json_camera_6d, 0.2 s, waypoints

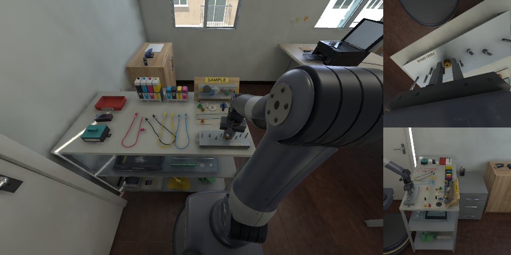R 190 47 668, -1 64 77, -98 -15 11, 23. Base. Head 0 50. Camera 594, 0 -64 -77
{"arm": {"position": [0.190, 0.047, 0.668], "rotation": [-0.186, 0.757, -0.626, -0.982, -0.148, 0.114], "gripper": 0.023}, "base": [0.000, 0.000, 0.000], "head": [-0.001, 0.871]}

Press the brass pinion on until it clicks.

{"arm": {"position": [0.190, 0.047, 0.669], "rotation": [-0.186, 0.757, -0.626, -0.983, -0.147, 0.114], "gripper": 0.023}, "base": [0.000, 0.000, 0.000], "head": [0.000, 0.871]}
